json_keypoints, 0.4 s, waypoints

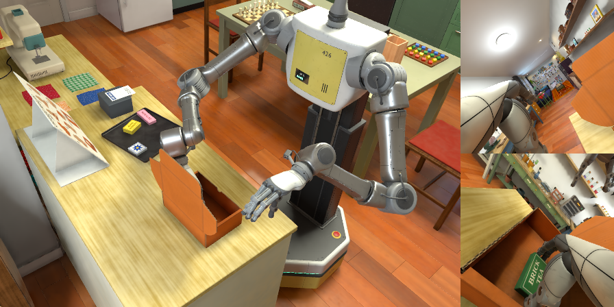R 690 -31 34, 21 0 -98, 2 100 1, 79, tips 11 4 134, 26 99 136, 7 99 135, -12 47 60. L 667 263 242, 61 -1 -79, -79 2 -61, 104, tips 9 10 133, 24 -110 136, 7 -112 135, -11 -113 131. Camera 1231 710 1096, -52 -53 -67, -74 68 4
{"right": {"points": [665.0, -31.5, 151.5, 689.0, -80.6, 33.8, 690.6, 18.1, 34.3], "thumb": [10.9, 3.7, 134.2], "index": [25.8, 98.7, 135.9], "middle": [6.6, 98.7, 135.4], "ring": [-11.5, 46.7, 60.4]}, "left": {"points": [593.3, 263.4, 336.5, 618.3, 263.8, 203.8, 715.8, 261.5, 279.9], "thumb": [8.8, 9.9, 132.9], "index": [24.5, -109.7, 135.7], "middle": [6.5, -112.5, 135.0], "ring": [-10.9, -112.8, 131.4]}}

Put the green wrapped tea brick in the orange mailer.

{"right": {"points": [663.3, -32.0, 136.6, 687.8, -81.8, 19.0, 689.4, 18.1, 19.5], "thumb": [10.9, 2.7, 134.2], "index": [25.8, 99.7, 135.9], "middle": [6.6, 99.8, 135.4], "ring": [-11.5, 46.8, 60.4]}, "left": {"points": [592.9, 263.3, 336.7, 618.0, 263.9, 204.0, 715.5, 261.5, 280.1], "thumb": [9.1, 9.3, 132.8], "index": [24.4, -111.7, 134.8], "middle": [6.4, -113.0, 135.8], "ring": [-10.9, -113.0, 131.3]}}
